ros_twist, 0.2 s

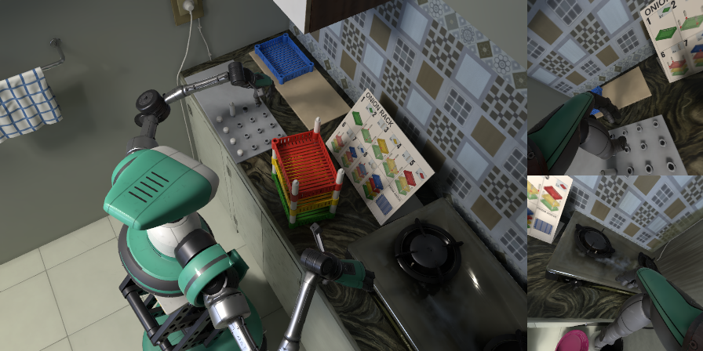R 341 -428 1143, 1 1 -100, 86 -51 0, 96, tips 15 -12 123, 21 106 124, 4 106 125, -13 107 122, -28 104 102. L 589 294 1092, 2 0 -100, -100 -9 -2, 32, tips 15 -23 124, 23 -70 125, 7 -70 125, -10 -40 66, -21 -39 59. Base. Camera -124 -688 2438, 32 44 -84, 80 -60 -1

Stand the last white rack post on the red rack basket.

right_twist: {linear: {x: 0.000, y: 0.000, z: 0.000}, angular: {x: 0.00, y: 0.00, z: 0.00}}
right_gripper: {position: 0.096}
right_thumb: {thumb_x: 0.000, thumb_y: 0.000, thumb_z: 0.000}
right_index: {index_x: 0.000, index_y: 0.000, index_z: 0.000}
right_middle: {middle_x: 0.000, middle_y: 0.000, middle_z: 0.000}
right_ring: {ring_x: 0.000, ring_y: 0.000, ring_z: 0.000}
right_little: {little_x: 0.000, little_y: 0.000, little_z: 0.000}
left_twist: {linear: {x: -0.049, y: 0.193, z: -0.115}, angular: {x: 0.04, y: 0.02, z: 0.28}}
left_gripper: {position: 0.032}
left_thumb: {thumb_x: 0.000, thumb_y: 0.000, thumb_z: 0.000}
left_index: {index_x: 0.000, index_y: 0.000, index_z: 0.000}
left_middle: {middle_x: 0.000, middle_y: 0.000, middle_z: 0.000}
left_ring: {ring_x: 0.000, ring_y: 0.000, ring_z: 0.000}
left_little: {little_x: 0.000, little_y: 0.000, little_z: 0.000}
cmd_vel: {linear: {x: 0.000, y: 0.000}, angular: {z: 0.00}}
